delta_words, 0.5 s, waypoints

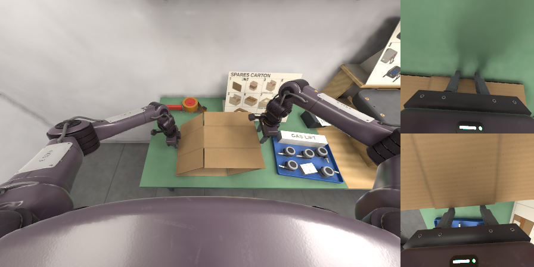R 309 589 360, 2 100 0, 1 0 100, 60. L -145 715 382, 9 100 0, 1 0 100, 34. Base. Head 0 57. Camera 1488, 0 84 54, 100 0 0

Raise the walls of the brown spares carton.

R left 85 up 27 away 1 tipleft 1 L left 1 near 1 tipright 17 open 1 B500500501
